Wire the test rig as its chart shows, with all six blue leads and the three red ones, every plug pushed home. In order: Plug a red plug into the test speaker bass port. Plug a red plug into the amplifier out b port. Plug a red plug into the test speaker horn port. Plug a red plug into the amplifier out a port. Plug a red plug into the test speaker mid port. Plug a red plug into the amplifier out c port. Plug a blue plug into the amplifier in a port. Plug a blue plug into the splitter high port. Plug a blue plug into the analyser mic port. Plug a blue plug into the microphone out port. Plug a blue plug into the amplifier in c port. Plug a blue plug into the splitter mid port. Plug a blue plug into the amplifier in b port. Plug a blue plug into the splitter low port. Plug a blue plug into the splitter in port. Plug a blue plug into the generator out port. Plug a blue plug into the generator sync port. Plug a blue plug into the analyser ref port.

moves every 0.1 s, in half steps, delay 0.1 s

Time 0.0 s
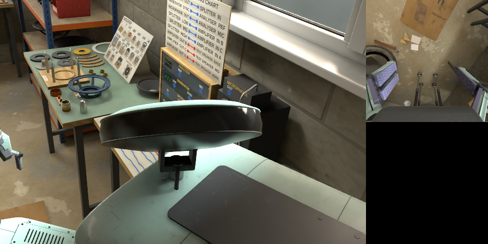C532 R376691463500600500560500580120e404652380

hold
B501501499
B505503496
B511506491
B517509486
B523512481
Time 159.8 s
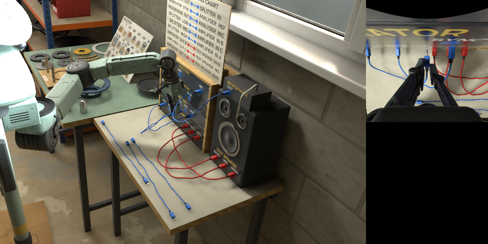C532 R508703606519598511550500413011e408664596

R512500507
R520502511
R522506510501500498500
R519504509501500498500
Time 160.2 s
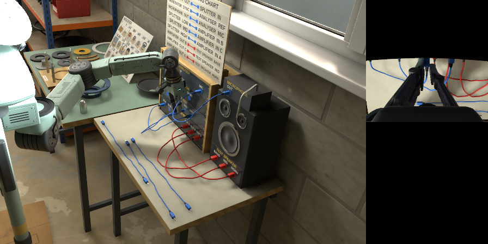C532 R510703607519598511550501413011e411664595

R517504510
R512506507
R512504505e502498499
R510504506e500496500
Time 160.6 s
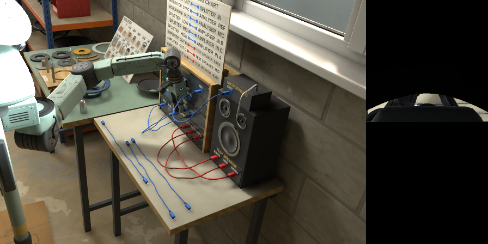C532 R511703608518598511550501413011e413664595

R504502501e496496501
R499502498501502498500
hold
hold
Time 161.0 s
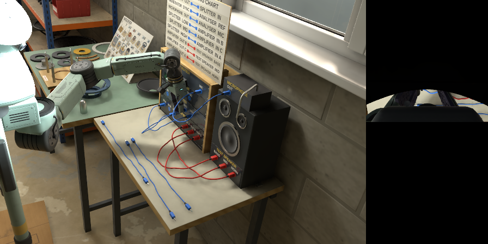C532 R511703608519598512550501413011e412663595

R499502498498500501510
hold
R500500500
hold
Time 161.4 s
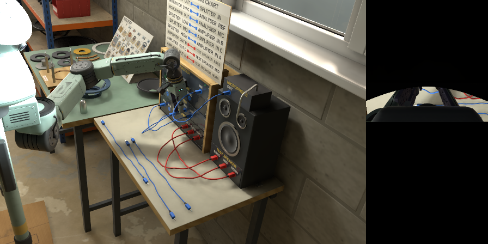C532 R511703608519598511550500413018e412663595

hold
hold
R498502501
R498502501500500500479
R499502502
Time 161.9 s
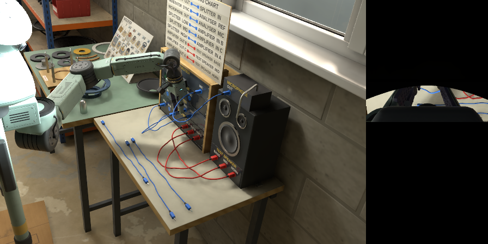C532 R511703608519598511549500413021e412663595

hold
hold
R500500500
hold
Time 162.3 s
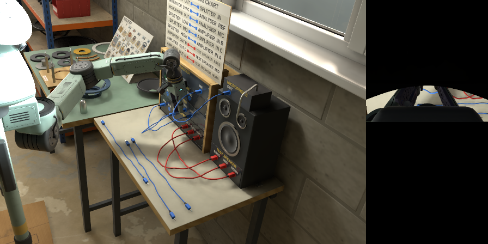C532 R511703608519598511549500413011e411664595

hold
hold
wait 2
R505502503
R510502506501500498500
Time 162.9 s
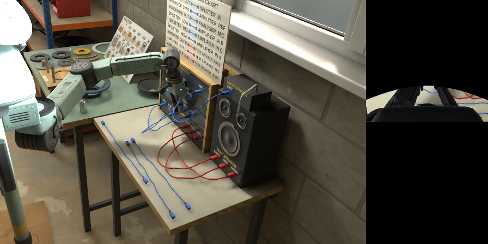C532 R511704608519598511549500413011e411664595

R510504507
hold
hold
R510502506
R505502503501500498500
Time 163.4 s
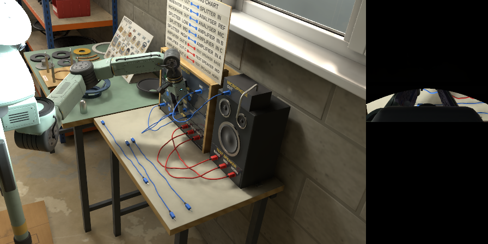C532 R511703608518598511549500413011e412664595

R500500500502500499500
R498500501
R500500500500500500500
R500500500
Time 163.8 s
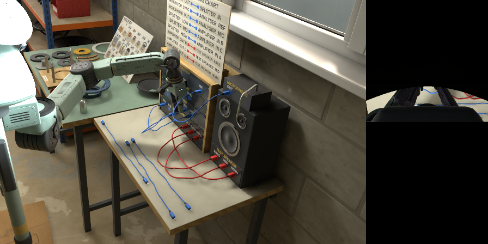C532 R511704608519598511549501413011e412664595

hold
R500500500500500500510
hold
hold
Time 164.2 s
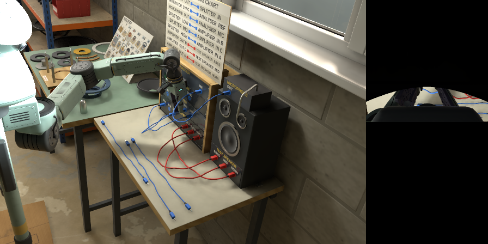C532 R511703608518598511550500413015e412664595

hold
R498498499
R488486493
R473474485
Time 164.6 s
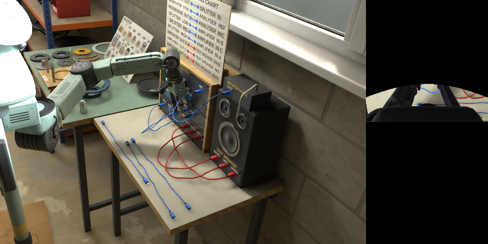C532 R511703608518598511549500413021e412664595

R455472467500506500500e456486506
R441478452500514500500e442490508
R431490434500526500500e432498509
R430502422500534500500e436510508
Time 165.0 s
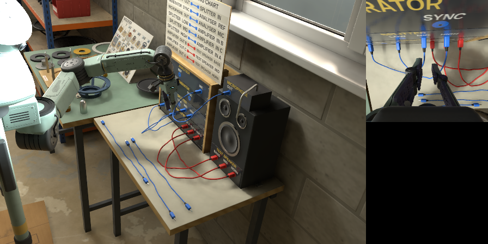C532 R501698600520598510544501410021e403662596

R437510410498538501500e443514506
R444512404499538502500e457516504
R458514402499538502500e476516503
R468516395499540502500e492514502
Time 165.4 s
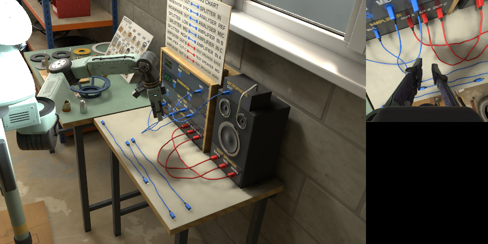C532 R488700582522597505519501402021e391664598

R480518391499540502500e507510502
R487520389499538502500
R495520389498538501500
R504522389498538501500
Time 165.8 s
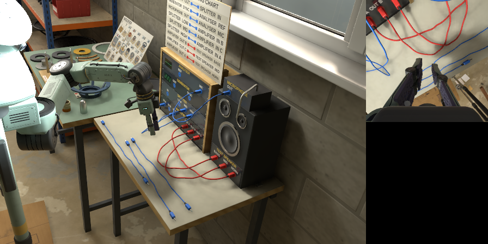C532 R484703559522598500492501400021e391666598

R512524388498540501500e563506497
R517524391498538501500
R525524397498536501500
R531526398498538501500
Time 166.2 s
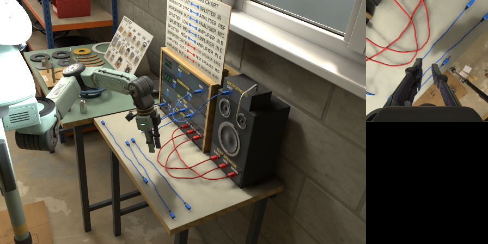C532 R487708537520598493465501406021e404668597

R539528402500538500500e596504473
R545530404500538500500e598504466
R555530407500538500500e599512461
R561532414498538501500e597516454
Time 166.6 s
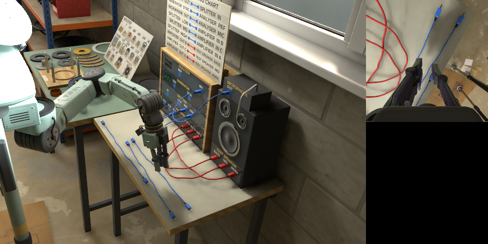C532 R496714516517598488441501420021e424669592

R569534422498538499500e592520449
R576534431499536498500e585520447
R573532444499532498500e573518448
R563528457499526498500
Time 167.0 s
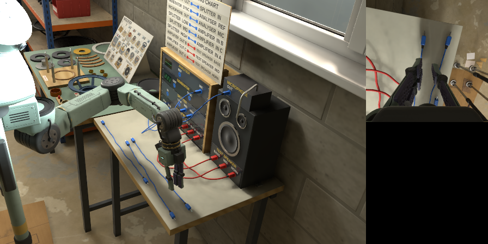C532 R510721500513598484421500438021e444673581

R548518470499520498500
R534512480499514498500
R516506491
R506502498499502498500
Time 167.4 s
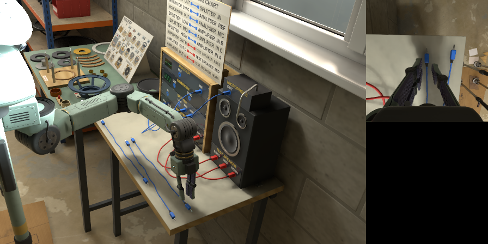C532 R519725494510598482414500449021e454676574

hold
hold
R500512500498498501500
R499522498498496499500
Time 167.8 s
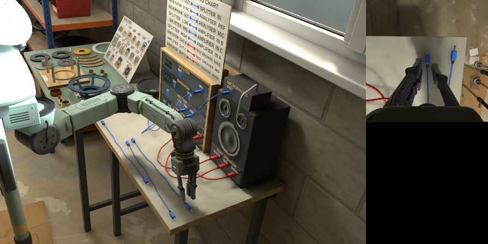C532 R519725494511598482414500450021e454676573

R502528499
R502524499
R500522500498500501500
R500518500
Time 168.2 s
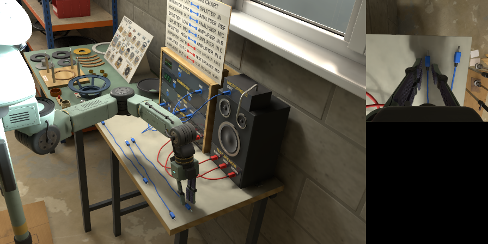C532 R519731494512597481414500448021e454679574

R501512502
hold
hold
R500500500500500500479
hold
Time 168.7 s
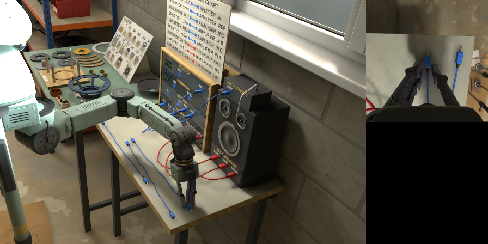C532 R520733494512597480414500449021e453681574

hold
hold
hold
hold
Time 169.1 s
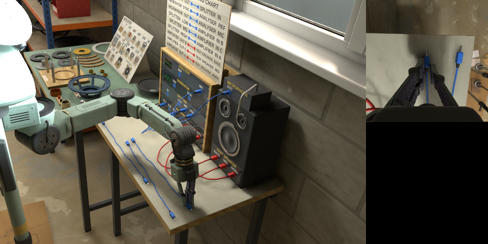C532 R520733494512597480414500449012e453681574

hold
hold
hold
hold
R497482503500498500500e499484502
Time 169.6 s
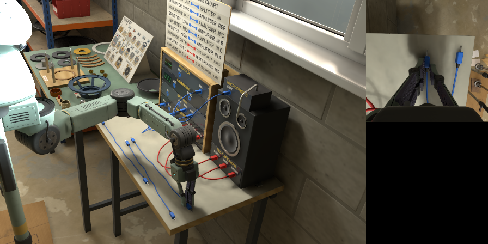C532 R520733494512597480414500449011e453681574

R489464512500496500500e490474509
R469460536500486500500e465476531
R446470559500478500500e441484548
R434476575500472500500e419490560
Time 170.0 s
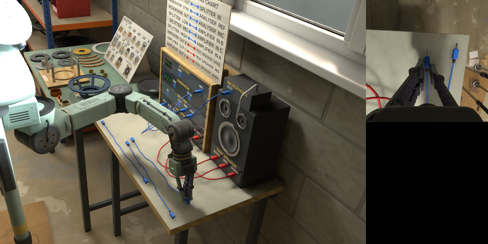C532 R516727497513597481417500445011e450677577

R429476580501470502500e411486559
R429478587501468502500e403486555
R433478586501468502500
R436478589499468502500
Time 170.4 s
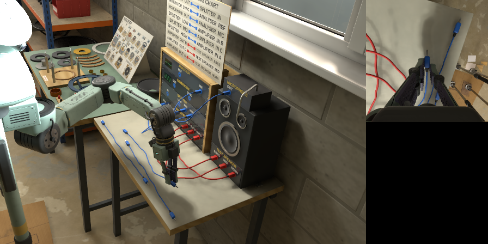C532 R502722514517597484430501428011e431675589

R436480591499468502500e393494534
R441482594501468502500
R442482597501468502500
R447482600501468502500
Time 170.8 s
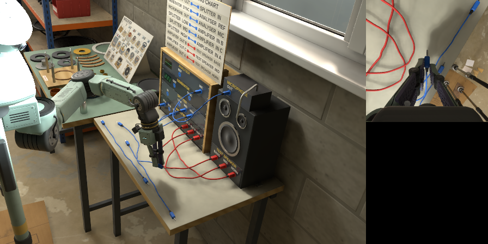C532 R489718532520597488449500414011e409674597

R454484600501470502500e404496506
R460486601501470502500e411494500
R466488605501468502500e418494496
R470490608501468502500
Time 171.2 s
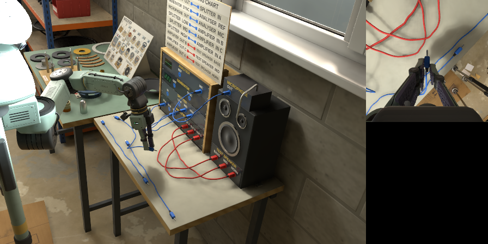C532 R479714553521597493469499405011e388674599

R478490612501468502500
R486494610501468502500
R493498614502466501500e467494495
R501502612502468499500e484492496
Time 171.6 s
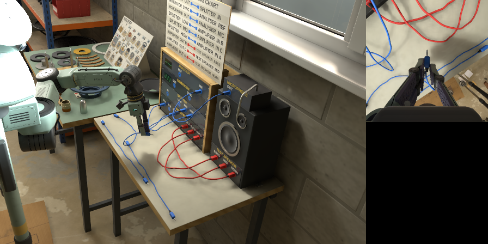C532 R474712576521598497492498400011e375675597

R506502610502468499500e498492499
R515506612502468499500
R521510610502468499500
R527512609502468499500
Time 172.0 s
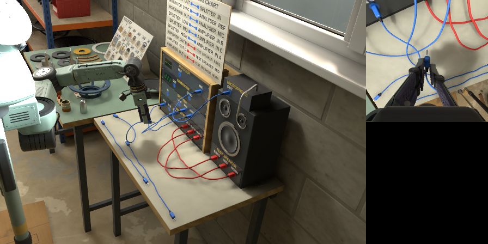C532 R475713599521598502515499401011e374674597

R531516608502468501500e545492506
R535518600502468501500e547496505
R538516597502470499500e555500505
R536518581502476499500e551498502
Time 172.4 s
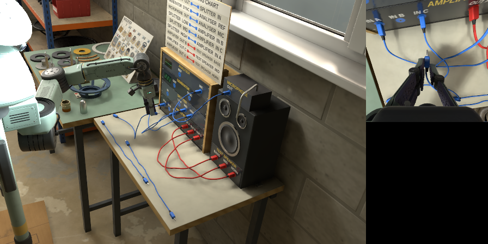C532 R480716622519598507538499407011e382674598

R532522562502482499500
R527522538
R524522520
R515514508
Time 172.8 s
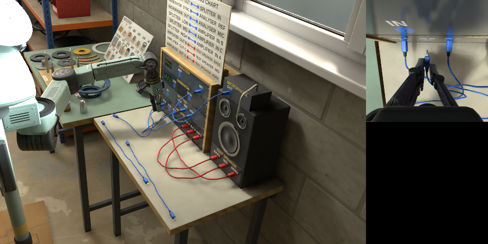C532 R487720636518598509550499413011e392675599

R507506502502500499500
hold
hold
hold
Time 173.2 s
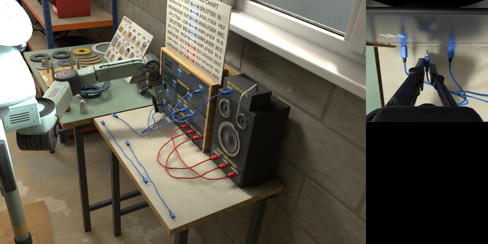C532 R488722637518598510550500413011e394675599

hold
hold
hold
hold
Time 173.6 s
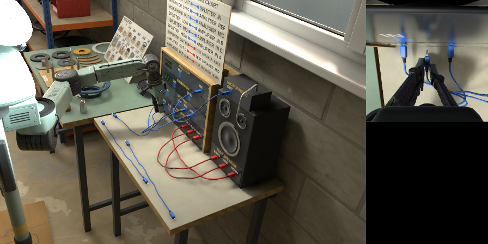C532 R488722637518598510550499413011e394675599

R506496500
R511492503500498500500
R514494504
R512498507
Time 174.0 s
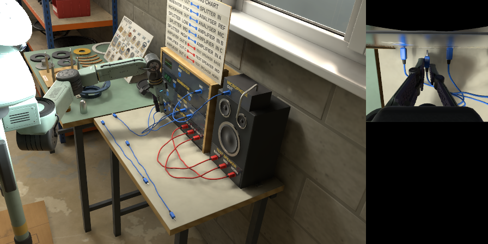C532 R490721637518598510551499414011e395675599

R515500508502500499500
R517500510
R522502510501500498500
R520504511
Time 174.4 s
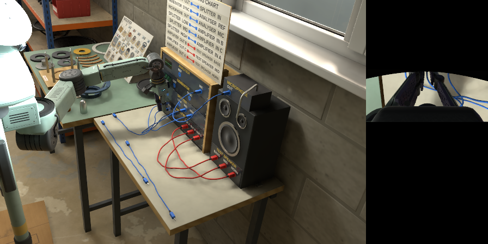C532 R492721639518598510551500414011e399675599

R517504510503500495500
R512504507
hold
R510502506
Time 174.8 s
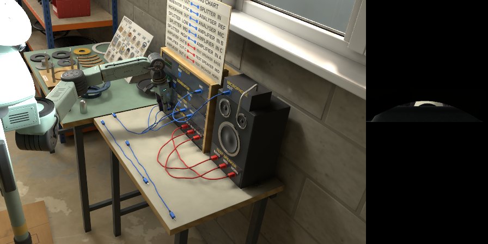C532 R494721640518598510551500414011e400675598

R504500501501500498500
R499500498502500499500
hold
R499500498500502500500
hold
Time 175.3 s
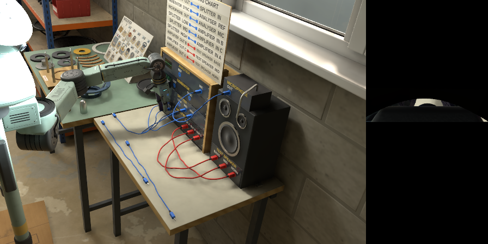C532 R494721640518598511551500414011e400675598

hold
R499500498500500500510
hold
hold
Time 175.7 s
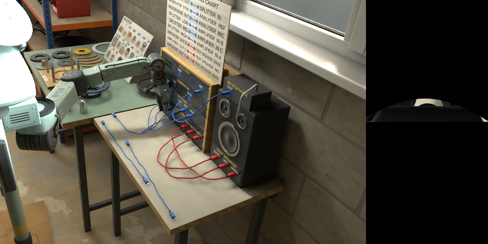C532 R494721640518598511551500414012e400675598

hold
R498498501
R488486493e484488501
R475472486e471484502
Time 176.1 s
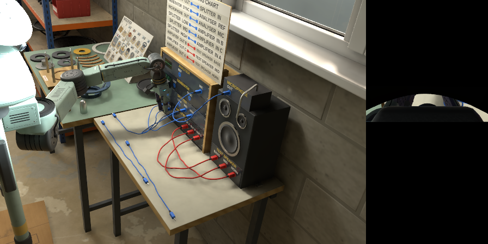C532 R493721639518598511551500414021e400675598

R460466482500494500500e457484502
R451472483498484501500e450484500
R451482489498474501500
R453488497498466501500
